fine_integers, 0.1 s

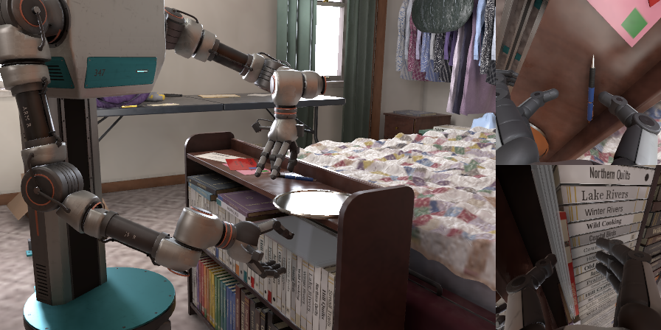R 579 1 181, 51 75 -41, -23 -34 -91, 61, tips 0 -43 145, 23 35 146, 0 35 146, -23 35 146. L 495 205 325, 0 0 -100, 6 100 0, 60, tips 0 40 137, 23 -102 129, 0 -37 138, -23 -102 129. Base. Camera 1022 -1002 630, -46 86 -21, 88 47 0
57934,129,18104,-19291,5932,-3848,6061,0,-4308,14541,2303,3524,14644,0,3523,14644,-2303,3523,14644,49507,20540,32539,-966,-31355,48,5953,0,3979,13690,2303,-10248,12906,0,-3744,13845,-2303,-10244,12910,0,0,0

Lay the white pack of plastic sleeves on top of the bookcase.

57286,-777,18315,-19168,5919,-3840,5483,0,-3808,14440,2303,3324,14644,0,3323,14644,-2303,3323,14644,49507,20540,31439,-981,-31363,60,6001,0,3988,13679,2303,-10220,12911,0,-3778,13850,-2303,-10215,12915,-12,10,-1
